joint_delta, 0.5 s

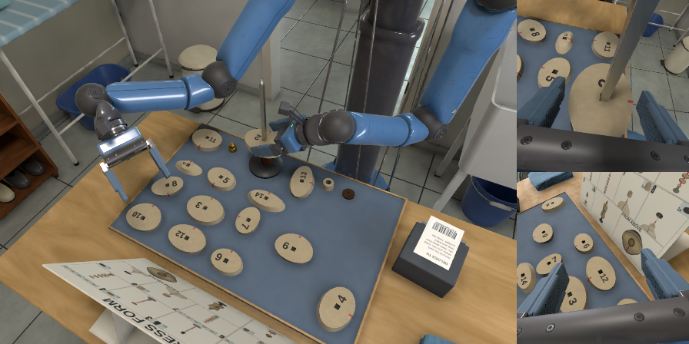R joints 30 37 74 60 -105 105, 643 -321 189, 35 76 -54, 91 -42 0, 93. L joints -37 0 118 43 -80 134, 348 -174 128, -1 -83 -55, -100 1 0, 92. Torso joints 653. Base. Camera 930 159 821, -53 -33 -78, -48 88 -5

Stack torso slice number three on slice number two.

R500501497500501499500 L599531527544403507500 B500500500
